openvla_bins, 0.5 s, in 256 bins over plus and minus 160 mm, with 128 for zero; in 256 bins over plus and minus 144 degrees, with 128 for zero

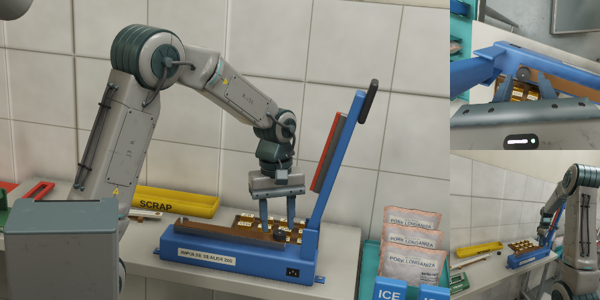R 112 158 1378, 5 94 34, -99 10 -12, 44. Base. Camera 1602, 5 -93 -36

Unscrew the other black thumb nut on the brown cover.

130 140 132 128 128 128 10 128 128 128
